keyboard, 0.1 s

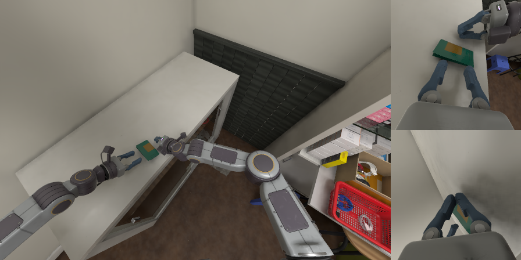R -178 565 266, -71 50 50, 41 87 -28, 0. L -260 543 174, 52 57 64, 77 1 -63, 32. Base. Head -6 60. Camera 1512, 0 87 50, 100 0 0

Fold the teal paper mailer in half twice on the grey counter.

-
